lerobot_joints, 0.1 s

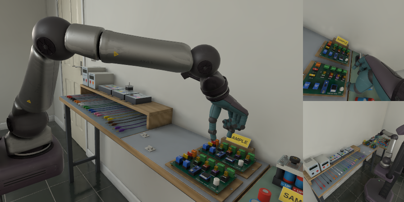R joints 78 40 38 62 -4 53 -35, 469 -488 158, 0 -1 -100, 96 -29 0, 29, tips 15 17 124, 16 77 125, 7 43 74, -10 40 66, -21 39 60. Torso joints 535. Base. Camera -24 -720 375, 65 72 -24, 75 -66 6
{"j1.pos": 77.9, "j2.pos": 40.4, "j3.pos": 38.4, "j4.pos": 61.8, "j5.pos": -3.9, "j6.pos": 52.8, "j7.pos": -35.1, "grip.pos": 30, "thumb_x.pos": 15.0, "thumb_y.pos": 16.7, "thumb_z.pos": 124.2, "index_x.pos": 15.6, "index_y.pos": 77.3, "index_z.pos": 125.1, "middle_x.pos": 6.5, "middle_y.pos": 43.3, "middle_z.pos": 74.3, "ring_x.pos": -10.3, "ring_y.pos": 40.0, "ring_z.pos": 65.8, "little_x.pos": -21.2, "little_y.pos": 39.2, "little_z.pos": 59.7, "t1.pos": 535.4, "forward.pos": 0.0, "left.pos": 0.0, "turn_left.pos": 0.0}

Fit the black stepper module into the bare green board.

{"j1.pos": 78.7, "j2.pos": 41.5, "j3.pos": 39.6, "j4.pos": 61.4, "j5.pos": -3.2, "j6.pos": 53.8, "j7.pos": -38.0, "grip.pos": 30, "thumb_x.pos": 15.6, "thumb_y.pos": 17.1, "thumb_z.pos": 124.7, "index_x.pos": 15.6, "index_y.pos": 77.2, "index_z.pos": 125.1, "middle_x.pos": 6.5, "middle_y.pos": 43.3, "middle_z.pos": 74.4, "ring_x.pos": -10.3, "ring_y.pos": 39.9, "ring_z.pos": 65.8, "little_x.pos": -21.5, "little_y.pos": 39.4, "little_z.pos": 59.0, "t1.pos": 535.4, "forward.pos": 0.2, "left.pos": 0.0, "turn_left.pos": 0.0}
